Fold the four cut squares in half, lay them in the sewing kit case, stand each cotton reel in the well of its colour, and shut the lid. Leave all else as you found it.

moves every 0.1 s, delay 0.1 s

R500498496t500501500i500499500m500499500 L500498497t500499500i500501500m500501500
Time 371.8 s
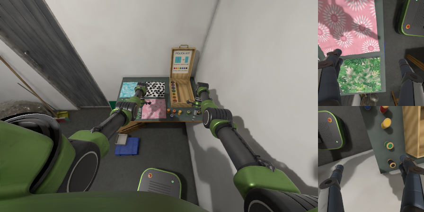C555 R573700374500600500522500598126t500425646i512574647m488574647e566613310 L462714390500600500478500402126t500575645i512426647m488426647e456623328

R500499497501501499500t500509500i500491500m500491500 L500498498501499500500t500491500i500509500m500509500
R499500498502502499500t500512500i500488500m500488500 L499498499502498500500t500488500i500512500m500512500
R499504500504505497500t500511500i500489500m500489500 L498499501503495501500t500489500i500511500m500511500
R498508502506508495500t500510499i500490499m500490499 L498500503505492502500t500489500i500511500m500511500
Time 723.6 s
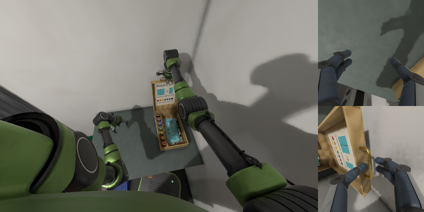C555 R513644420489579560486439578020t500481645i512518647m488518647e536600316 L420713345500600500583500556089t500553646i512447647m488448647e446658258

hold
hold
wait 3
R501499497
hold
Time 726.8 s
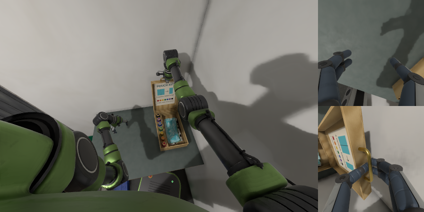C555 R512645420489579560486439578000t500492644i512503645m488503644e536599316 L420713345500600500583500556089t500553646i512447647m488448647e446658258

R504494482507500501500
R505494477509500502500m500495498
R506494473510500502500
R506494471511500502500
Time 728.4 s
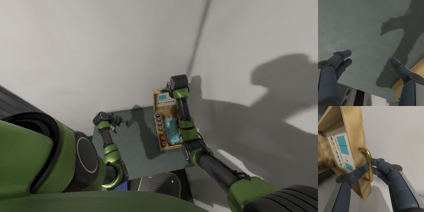C555 R518642391485554583490416553000t500493644i512502645m488503645e542642282 L420713345500600500583500556089t500553646i512447647m488448647e446658258

R501498497
hold
hold
R502497495501500500500
R502498491
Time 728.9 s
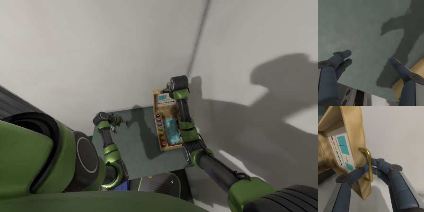C555 R518642390485554583490416553000t500493644i512502645m488503645e543642282 L420713345500600500583500556089t500553646i512447647m488448647e446658258

R503498486502500500500
R504499480503500501500i500494498
R506501472504500501500
R507503466505500501500
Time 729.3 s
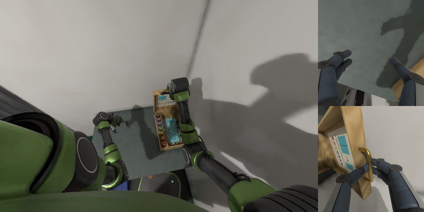C555 R518643387485552584490415551000t500493644i512502645m488503645e543645278 L420713345500600500583500556089t500553646i512447647m488448647e446658258

R508505460505500501500t500514493i500494497m500494497
R509507457505500501500
R509509456505500501500
R509511456505500501500
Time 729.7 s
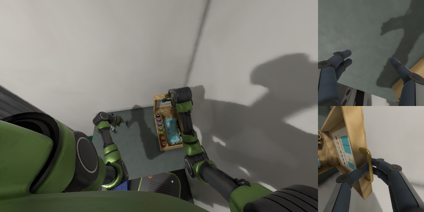C555 R520645376484547587491412546000t500493644i512502645m488503644e546651266 L420713345500600500583500556089t500553646i512447647m488448647e446658258

R509513456505500501500i500492496m500494498
R509515456504500501500
R509516457504500501500
R508517457m500493496
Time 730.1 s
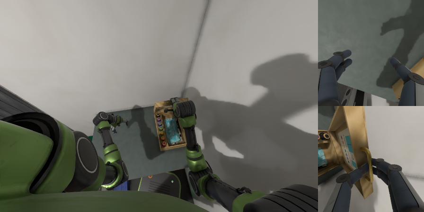C555 R523649363484542589492409542000t500493644i512501645m488502645e550656250 L420713345500600500583500556089t500553646i512447647m488448647e446658258

R508519458503500500500i500492496
R508521459503500500500
R508523460503500500500
R507525461503500501500
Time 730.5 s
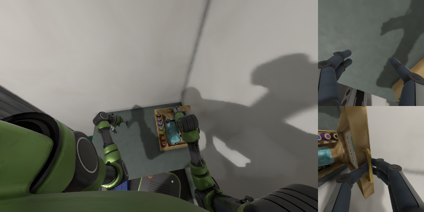C555 R525655352484539590493408539000t500494644i512501645m488502644e555658233 L420713345500600500583500556089t500553646i512447647m488448647e446658258

R506526462
R506528463502500501500
R506529465503500501500
R506531466
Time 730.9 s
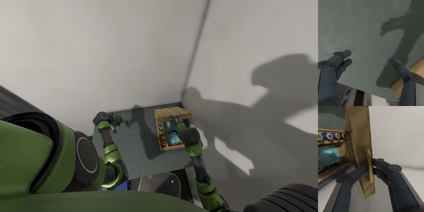C555 R527664340484536592493407536000t500494644i512501645m488502644e560657216 L420713345500600500583500556089t500553646i512447647m488448647e446658259

R506532467503500500500
R506534468
R505535469502500500500
R505537470502500500500
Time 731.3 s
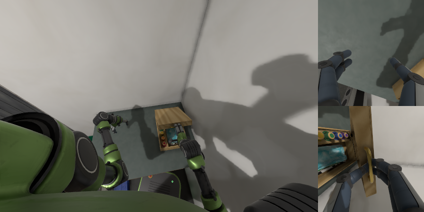C555 R529675329484533593494405532000t500494644i512501645m488502644e566653202 L420713345500600500583500556089t500553646i512447647m488448647e446658259

R505538472502500501500
R505539473502500501500t500512494
R505540475
R505541477502500500500
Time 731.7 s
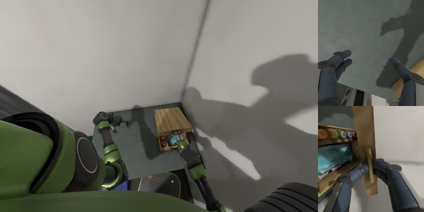C555 R531687321483530594495405529000t500495643i512501645m488502644e570649193 L420713345500600500583500556089t500553646i512447647m488448647e446658259

R505541478
R504541480
R504540482501500500500
R503539484
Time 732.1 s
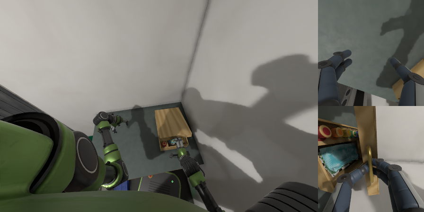C555 R532700315483528595495404527000t500495643i512501645m488502644e574646190 L420713346500600500583500556089t500553646i512447647m488448647e446658259

R503537486501500500500
R503535488
R502532490
R502530491500500500500
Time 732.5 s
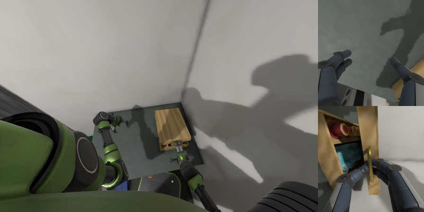C555 R532712311483526595495403525000t500495643i512501645m488502644e575646191 L420713346500600500583500556089t500553646i512447647m488448647e446658259

R502528493
R502526494500500500500
R502523494500500500500
R501520495
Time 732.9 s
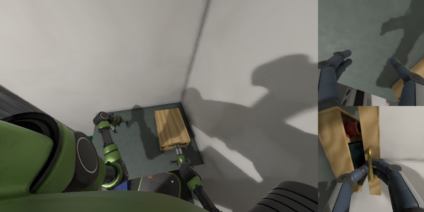C555 R533721309483525595496403525000t500495643i512501645m488502644e575648193 L420713346500600500583500556089t500553646i512447647m488448647e446658259

R501518496500500500500m500493497
R501516496500500500500
R501513497
R501510497i500492496
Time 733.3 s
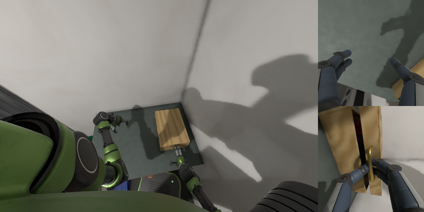C555 R533726309483525595496403524000t500495643i512501645m488502644e574649195 L420713346500600500583500556089t500553646i512447647m488448647e446658259

R501508497
hold
R501504498
hold
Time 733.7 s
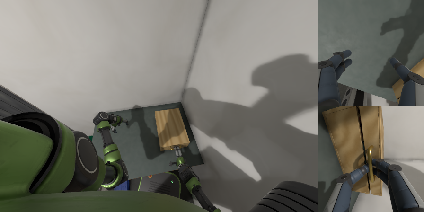C555 R533729308483524595496403524000t500495643i512501645m488502644e573649196 L420713346500600500583500556089t500553646i512447647m488448647e446658259

hold
hold
hold
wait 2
R500501498
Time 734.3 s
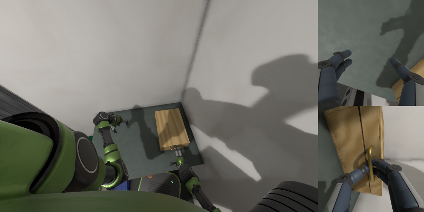C555 R533730308483525595496403524000t500495643i512501645m488502644e573649196 L420713346500600500583500556089t500553646i512447647m488448647e446658259

R500502498
R500503499
hold
hold
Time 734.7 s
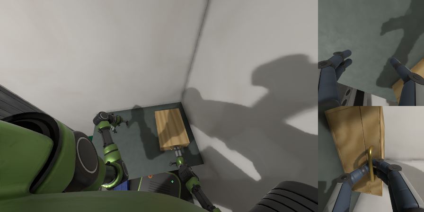C555 R533731309483525595496403524000t500496643i512501645m488502644e573650197 L420713346500600500583500556089t500553646i512447647m488448647e446658259

hold
R500502499
Rt500504497i500498498m500499498
R501501498t500492501i500510501m500510501
Rt500484502i500517501m500517502
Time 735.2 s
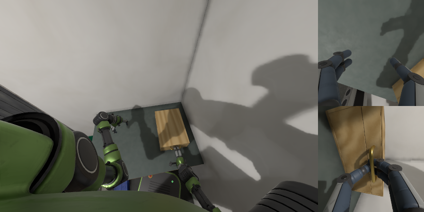C555 R533731309483525595496403524000t500495643i512503645m488503644e573650197 L420713346500600500583500556089t500553646i512447647m488448647e446658259

Rt500484503i500516502
hold
Rt500496501m500506501
Ri500504500m500505501
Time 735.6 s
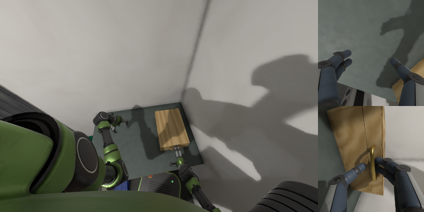C555 R533731308483525595496403524021t500480645i512517646m488517646e573650197 L420713346500600500583500556089t500553646i512447647m488448647e446658260

hold
Rm500505501
Ri500503501
Rm500505501
hold
Rm500505502
R499498501
hold
